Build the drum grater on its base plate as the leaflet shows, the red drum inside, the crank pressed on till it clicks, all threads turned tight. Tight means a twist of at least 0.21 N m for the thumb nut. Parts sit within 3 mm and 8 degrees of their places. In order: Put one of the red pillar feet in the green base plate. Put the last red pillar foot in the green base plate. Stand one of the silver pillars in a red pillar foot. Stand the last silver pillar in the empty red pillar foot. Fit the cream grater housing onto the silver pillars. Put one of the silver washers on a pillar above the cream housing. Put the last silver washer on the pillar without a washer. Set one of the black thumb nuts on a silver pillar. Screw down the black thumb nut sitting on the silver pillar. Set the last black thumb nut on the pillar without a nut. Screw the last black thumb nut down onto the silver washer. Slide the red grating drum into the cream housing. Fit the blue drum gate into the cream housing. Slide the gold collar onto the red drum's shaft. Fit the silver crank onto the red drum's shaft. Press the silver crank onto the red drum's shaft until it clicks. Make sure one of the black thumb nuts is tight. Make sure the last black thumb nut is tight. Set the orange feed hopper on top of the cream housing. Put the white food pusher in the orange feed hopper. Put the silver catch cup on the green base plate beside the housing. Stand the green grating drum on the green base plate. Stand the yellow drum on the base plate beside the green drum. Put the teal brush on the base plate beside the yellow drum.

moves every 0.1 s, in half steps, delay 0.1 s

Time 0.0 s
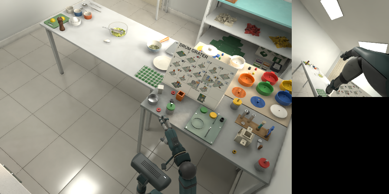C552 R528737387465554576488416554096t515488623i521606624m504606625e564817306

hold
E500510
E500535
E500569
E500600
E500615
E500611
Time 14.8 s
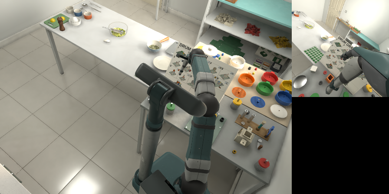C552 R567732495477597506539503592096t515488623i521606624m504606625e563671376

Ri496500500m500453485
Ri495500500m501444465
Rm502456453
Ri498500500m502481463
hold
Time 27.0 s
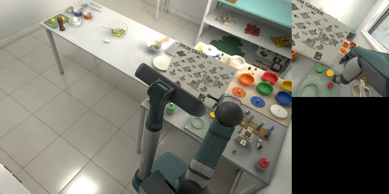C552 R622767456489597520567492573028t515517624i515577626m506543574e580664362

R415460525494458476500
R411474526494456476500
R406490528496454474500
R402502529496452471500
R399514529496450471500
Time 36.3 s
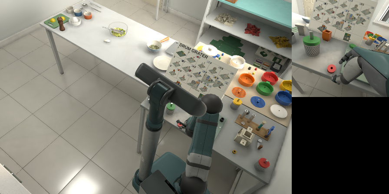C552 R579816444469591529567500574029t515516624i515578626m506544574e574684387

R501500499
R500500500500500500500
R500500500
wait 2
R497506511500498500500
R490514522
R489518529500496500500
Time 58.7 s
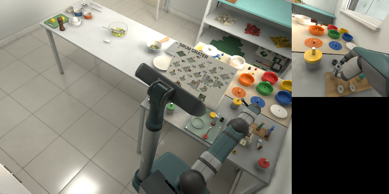C552 R693805468488594532593500536007t515531624i516563624m506544567e617720381

R488434492500498500500
R471426483
R446424470500496500500m500501498
R424430458
R408440448499494501500
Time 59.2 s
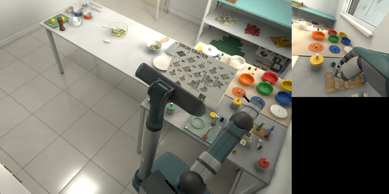C552 R685787464488594532593499537007t515532624i516563624m506544564e613702378

R401450447499494501500
R398458446499494501500
R397464445499492501500
R395468443499492501500
R393472443499492501500
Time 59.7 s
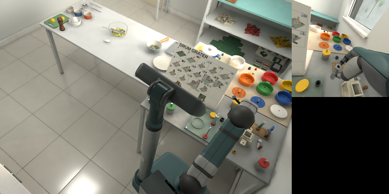C552 R660776449487594531591499542007t515532624i516563624m506545563e598675367

R393476443499492501500
R393480443499490501500
R393484443499490501500
R394486445499488501500
R402492451499488501500
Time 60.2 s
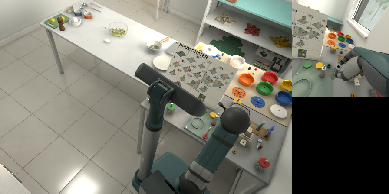C552 R633770434484594530587499549007t515532624i516563624m506545563e582660353

R417498459499490501500
R443502473499494501500
R465504485499496501500
R482504495
R492504500
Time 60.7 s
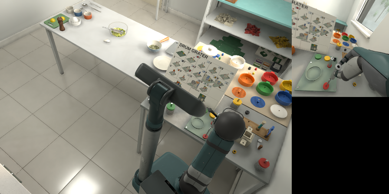C552 R617770425482594529584499554007t515532624i516563624m506545563e573655344

hold
R499502501
R499500501500500500500
hold
hold
hold
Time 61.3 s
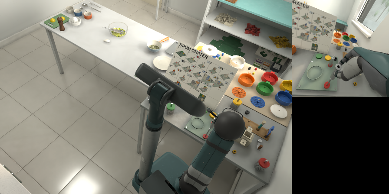C552 R617770425482594528584500554007t515532624i516563624m506545563e573655344

R500504500501502501500
R501508501501504504500
R501510501501504504500
R501508501
R500506500
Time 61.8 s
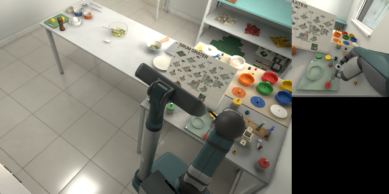C552 R617772426481594529585501553007t515532624i516563624m506545563e574655345

R500506500
R501508499
R501512499
R499530499
R499550499
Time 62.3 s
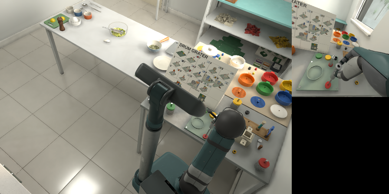C552 R617773426481594530585501552007t516531624i516563624m506545563e574656346

R500572500
R500586500
R500592500
R501588499
R501566499
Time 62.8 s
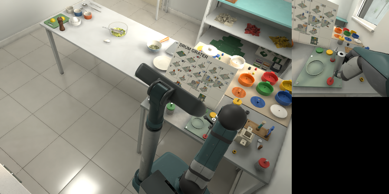C552 R617791426480594529585501552007t515532624i515563624m506545563e583664360

R500542500t501505499i501497500
R500520500t500502499i500499500
Rt500499500i500502500
Rt500498500i499503500
hold
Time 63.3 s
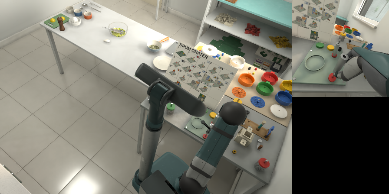C552 R617801426481594530585501552008t514530624i516563624m506545563e588670367

Ri500501500
Ri500499500
Rt500498500m500500501
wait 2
R500480500t501498500i500501500m500498503
R504458496500502500500i500502500m500497505
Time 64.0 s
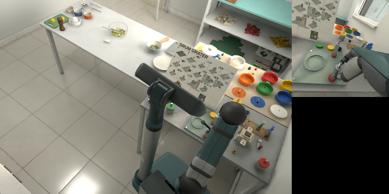C552 R617801426481594530585501552012t514527624i515565625m506544564e588670367

R521448484500506500500i500503500m500499507
R541454465500512500500i500502501
R566458448500520500500m500501503
R583460436500526500500m500500502
R590460430500528500500m500500502
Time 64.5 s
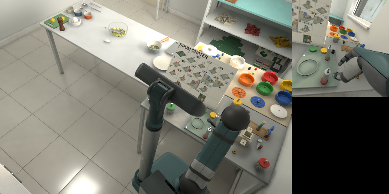C552 R625790420483593531589501545014t515526624i515568625m506543571e585663356

R587464430500526500500m500500502
R572472443499520499500
R552480459499514499500m500501502
R530488476
R512494489500504500500
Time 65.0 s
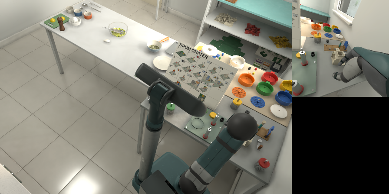C552 R643782405490593534596501526014t515526624i515568626m506543573e586659346

hold
hold
hold
hold
B500500502
B500500509
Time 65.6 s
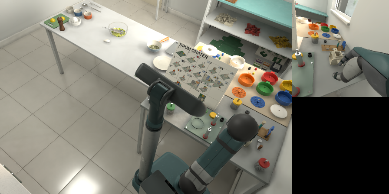C552 R645781404490593534597501525014t515526624i515568626m506543574e586659345

B501500520
B502500531
R500500503 B502500541
B502500550
R498500501 B503500558
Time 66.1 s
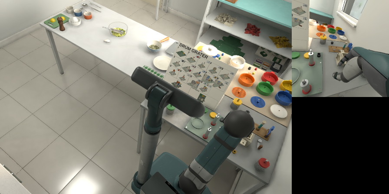C552 R636781414487593533594501534014t515526624i515568626m506543574e584659349

B503500566
B503500572
B503500577
B504500580
R500500500500498500500 B504500583
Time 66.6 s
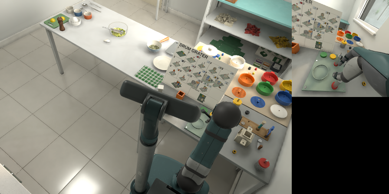C552 R608781434479593529582501557014t515526624i515568626m506543574e575659358

B504500584
B504500584
R498500499500500500500 B504500582
B504500579
R500500500 B503500575
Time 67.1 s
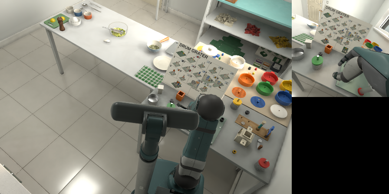C552 R570781448472594521561501579014t515526624i515568626m506543574e562659366

B503500569
B503500561
B503500553
R502500500 B502500545
B502500536
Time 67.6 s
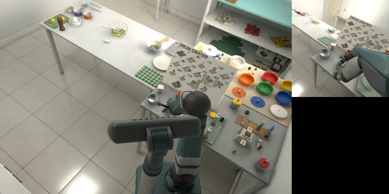C552 R540781451468594514542501591014t515526624i515568626m506543574e550659369

B501500525
B501500514
R502500500 B502500504
R502500500 B511500496
B524500488
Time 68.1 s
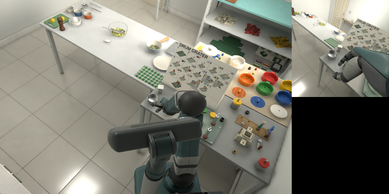C552 R532781451467594512536501593014t515526624i515568626m506543574e545659369

B538499481
B549499476
B558499474
R502500500 B563499472
B564498469
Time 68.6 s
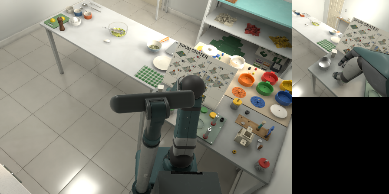C552 R542781476468594515543501590014t515526624i515568626m506543574e548659390

B562498470
B556499474
B546499479
B535499483
R498498498 B521500490
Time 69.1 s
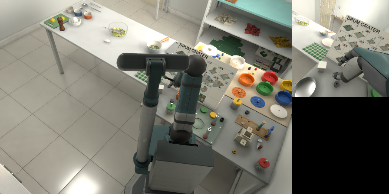C552 R557782505470594517552501585014t515526624i515568626m506543574e555659420

hold
hold
hold
hold
R502502502
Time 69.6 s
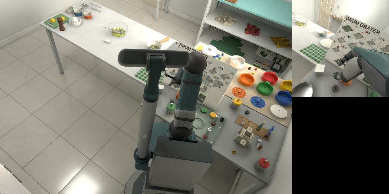C552 R558781508470594518552501585014t515526624i515568626m506543574e556659425

hold
hold
hold
hold
R526502499502508502500t500490501i500510500
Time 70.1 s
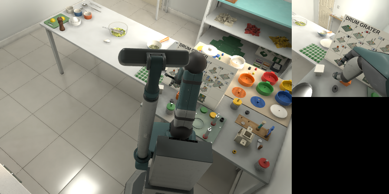C552 R558781508470594518553501585014t515526624i515568626m506543574e557659425

R556506496504518504500t500482501i500517500
R590510491508530506500t500484500
R614512485510536506500
R625514476512540506500
R629516468512542506500
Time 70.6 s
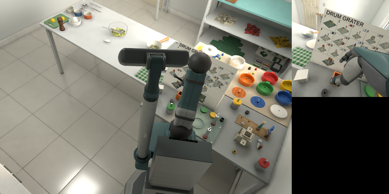C552 R578783506471591530570499571039t515509624i515585626m506543574e562660426

R627514460512542506500
R627514454512540504500
R624514446512540504500
R622516437512540504500
R618516431514540502500
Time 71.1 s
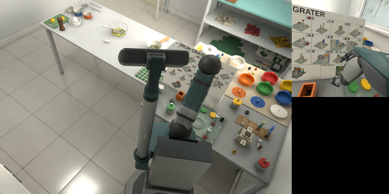C552 R609787496480585548591498541040t515509624i515585626m506543574e575663427

R614516427514540502500
R610514421514540502500
R606514415514540500500
R601514409514540500500
R595516405514540500500
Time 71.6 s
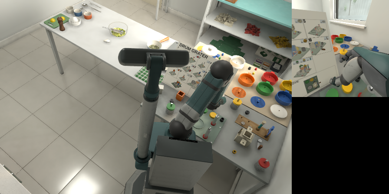C552 R637790478498578563600497507040t515509624i515585626m506543574e589667424

R589516399514538498500
R583514394512538498500
R577514390512538498500
R571516386514538496500
R565516384514538496500
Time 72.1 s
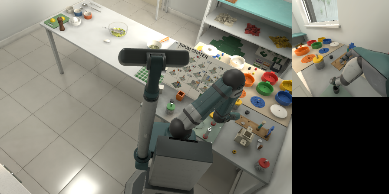C552 R658794453521570569596498473040t515509624i515585626m506543574e603673416

R559516382514538496500
R549514385512536494500
R541512397510530494500
R528508423508522496500
R515506448506516498500
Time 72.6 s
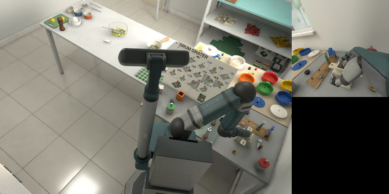C552 R672797426544561566584499445040t515509624i515585626m506543574e614679404

R507502470
R504500484
hold
R500502498500500500500
hold
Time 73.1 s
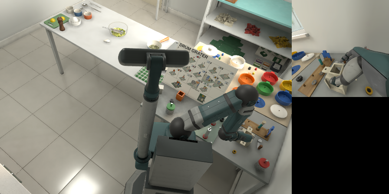C552 R674797421547559565581500441040t515509624i515585626m506543574e616681401

R500500500
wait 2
R514506502502500498500
R530514503502502498500
R538518503
R534518503502502498500
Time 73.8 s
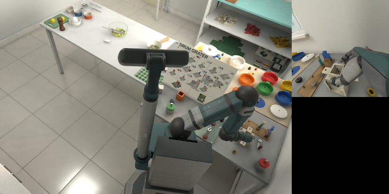C552 R676799421548558565580500441040t515509624i515585626m506543574e618683401

R520524503
R508530500t500504500i500496500
R502524500t500505500i500497500m500500499
R500514498t500504500i500496500m499500500
Rt500504500m500500499
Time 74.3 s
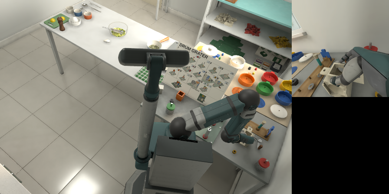C552 R681805422549557566580500440036t515511624i515582626m506543574e623690401

Rt500507500i500493500m500500498
R500500500t500507500m501500497
Rt500509499i501493499m500500497
Rt500509499i501494499m500500497
Rt500513498i501490498m500500497
R500500500t500512499m500500497
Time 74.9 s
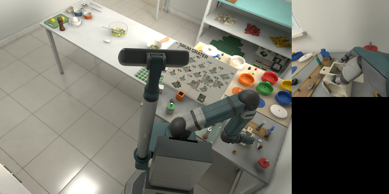C552 R681805422549557566580500440030t516515624i516578625m506544570e623690401

Rm500500497
Ri501489499m500500497
Rm500500497
R500502500
R500504500498500502500m500501498
R500502500490496506500
R502500502482490513500
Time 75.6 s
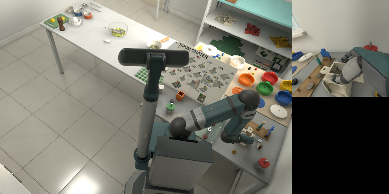C552 R681805422549558565580500440029t516516625i516578625m506544564e623690401

R506498502469484519500
R508498504461476525500
R508498504457472525500
R506498506457466523500
R506498508457464519500
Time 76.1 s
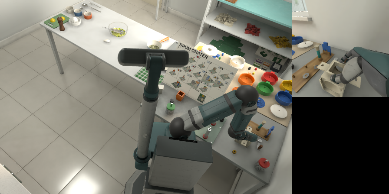C552 R682805422528580553589499454030t518515625i516577625m506545564e616681400

R506500508460460515500t496512498m500501499
R504500510460458511500
R502502512462454509500
R502502512462454505500
R502502510464452501500t494511498i501490499
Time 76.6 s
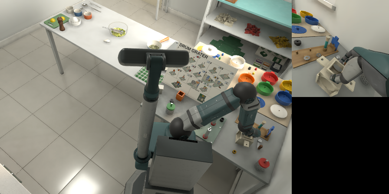C552 R682805422504597526599499487031t519516625i515578625m506546563e612676401

R500502510464452499500
R498502510466452495500
R498502510466450491500
R496504510468450489500
R496504508468452487500
